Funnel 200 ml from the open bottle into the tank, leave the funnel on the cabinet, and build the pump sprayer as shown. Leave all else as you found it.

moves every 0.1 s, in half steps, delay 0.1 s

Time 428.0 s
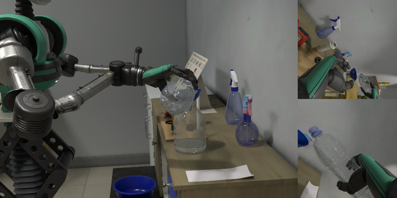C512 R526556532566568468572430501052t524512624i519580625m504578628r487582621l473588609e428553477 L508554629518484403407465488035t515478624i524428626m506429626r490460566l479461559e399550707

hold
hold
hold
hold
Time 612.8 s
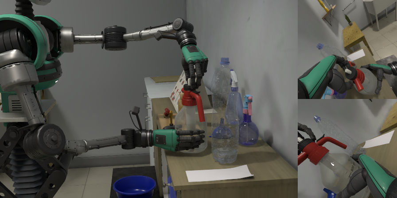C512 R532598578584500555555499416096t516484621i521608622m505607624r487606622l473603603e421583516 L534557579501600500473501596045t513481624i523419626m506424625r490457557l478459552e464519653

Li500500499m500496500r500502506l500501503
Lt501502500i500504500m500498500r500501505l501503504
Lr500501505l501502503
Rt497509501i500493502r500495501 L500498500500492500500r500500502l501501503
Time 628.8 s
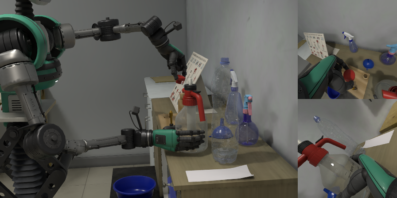C512 R532598578584500555555499416096t515483620i521610622m504608624r487607621l472605602e421583516 L528554615514596476438490422022t515479624i516429625m506455562r490457556l478458551e455510678

Rt501506502i499496501 L511450396493518484500t502483497i502516496
Rt501506502m500498501 L512460394491518482500e518486445
Rt501508503i499494503m500497501r500497501 L512468394487518480500e516490447
Rt501509503m500496501 L511482406487518482500t502485496i501515496
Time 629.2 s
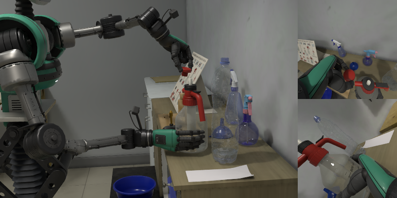C512 R532598578584500555555499416096t515484621i521609622m504608624r487608621l472605602e421583516 L531544593522593469428494431022t515479624i516429625m506455562r490457556l478458551e460507667

Rt501507502i500495502m500497500 L508494428488514486500t502486497i501514497
Rt501505501i500495502m500499500r500498501 L505498456492508490500i500513497
Rt500503501i500495502 Lt501486497i501513497
Rt500502500i500495502m500501500 L500500498
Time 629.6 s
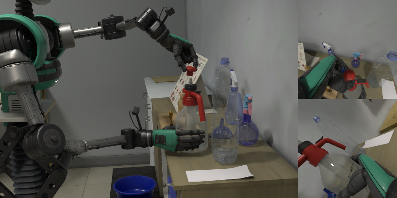C512 R532598578584500555555499416096t515484621i521612622m504607625r487607622l472605602e421583516 L533542580527588461422497438022t516479624i515429625m506455562r490457556l478458551e462508659

Rt500502500r500499500
hold
Rt500502501i500497501
hold
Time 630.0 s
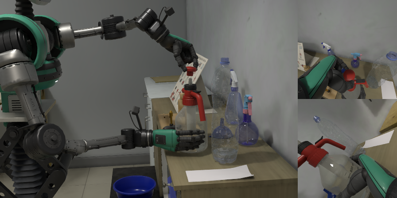C512 R532598578584500555555499416096t515482620i521611622m504608625r487606622l472605602e421583516 L534543580527588461422497438022t516479624i515429625m506455562r490457556l478458551e462508659

hold
hold
L498502504498500496500t500487497
L498506506498500492500
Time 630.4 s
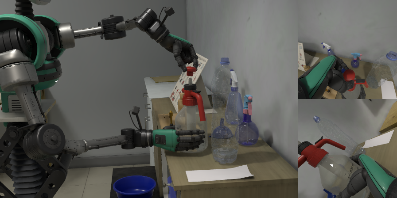C512 R532598578584500555555499416096t515481620i521611622m504608625r487606622l472605602e421583516 L533543580528588461422497438022t516479624i515429625m506455562r490457556l478458551e462508659

L498510506496500490500
L498508504496500490500t500486497i502514497
L498506502t500485497
hold
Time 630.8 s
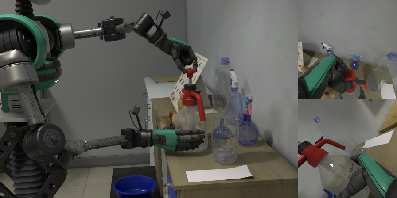C512 R532598578584500555555499416096t515481620i521611622m504608625r487606622l472605602e421583516 L533544581533585460422501438022t515479624i515429625m506455562r490457556l478458551e462510662

L500500502500500498500
hold
hold
hold
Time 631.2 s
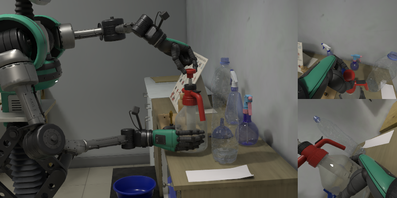C512 R532598578584500555555499416096t515481620i521611622m504608625r487606622l472605602e421583516 L533544581534585459421502438022t514479624i515429625m506455562r490457556l478458551e462510663

L498504498t502478495i503521494
L498510498t502477494i503523493
L498516500t502476494i503524493
L500516500
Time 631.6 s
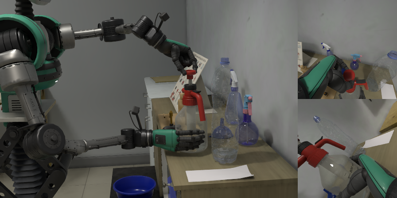C512 R532598578584500555555499416096t515481620i521610622m504608625r487606622l472605602e421583516 L533546581534585459421502438021t514478624i515430625m506455562r490457556l478458551e462510662

L500514502
L500512500t502478495i503521494e500498500
L500512500t502479495i503520494
L498516500t502480495i503519495
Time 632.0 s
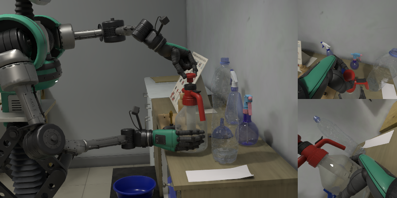C512 R532598578584500555555499416096t515481620i521611622m504608625r487606622l472605602e421583516 L533548581535585459421502438021t515479624i514430625m506455562r490457556l478458551e462511663

L498520500t501481495i503518495
L500524500
Lt500479495i503520495
Lt499474493i503524493
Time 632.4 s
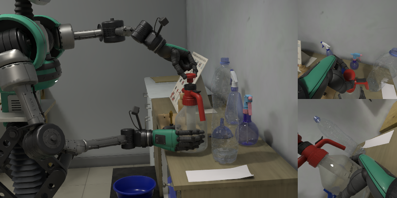C512 R532598578584500555555499416096t515481620i521611622m504608625r487606622l472605602e421583516 L533549581536584459421503438022t517479624i515430625m506455562r490457556l478458551e462512663

Lt500470491i504528490
Lt500469491i504529490
hold
Lt500469490i502529489
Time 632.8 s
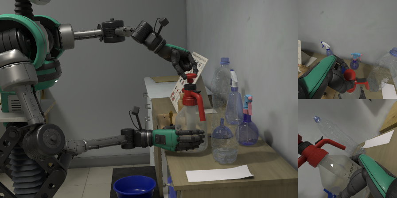C512 R532598578584500555555499416096t515481620i521611622m504608625r487606622l472605602e421583516 L533549581535584459422503438021t517479624i519430625m506455562r490457556l478458551e462512663

hold
hold
L500524498
L500528500t500471491i503528490
